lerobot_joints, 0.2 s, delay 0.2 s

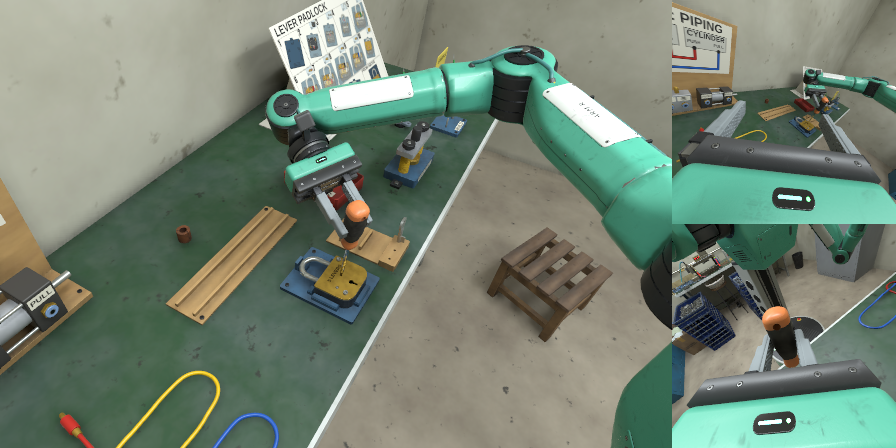R joints 90 68 -101 86 152 -110 77, 457 -382 192, -66 65 -37, 73 67 -14, 32. L joints 26 16 -7 133 -109 69 -5, 506 68 316, 42 -90 -7, -89 -43 15, 110. Torso joints 590. Base. Camera 410 115 675, 10 -71 -70, -98 -21 7
{"right_j1.pos": 89.8, "right_j2.pos": 67.5, "right_j3.pos": -101.3, "right_j4.pos": 86.1, "right_j5.pos": 152.2, "right_j6.pos": -109.9, "right_j7.pos": 76.6, "right_grip.pos": 29, "left_j1.pos": 26.0, "left_j2.pos": 16.3, "left_j3.pos": -7.4, "left_j4.pos": 132.8, "left_j5.pos": -109.0, "left_j6.pos": 69.4, "left_j7.pos": -5.4, "left_grip.pos": 100, "t1.pos": 589.9, "forward.pos": 0.0, "left.pos": 0.0, "turn_left.pos": 0.0}

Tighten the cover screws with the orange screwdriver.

{"right_j1.pos": 89.2, "right_j2.pos": 67.4, "right_j3.pos": -101.3, "right_j4.pos": 85.8, "right_j5.pos": 151.9, "right_j6.pos": -109.8, "right_j7.pos": 76.0, "right_grip.pos": 0, "left_j1.pos": 26.1, "left_j2.pos": 16.2, "left_j3.pos": -7.5, "left_j4.pos": 132.8, "left_j5.pos": -109.0, "left_j6.pos": 69.4, "left_j7.pos": -5.4, "left_grip.pos": 100, "t1.pos": 589.9, "forward.pos": 0.0, "left.pos": 0.0, "turn_left.pos": 0.0}
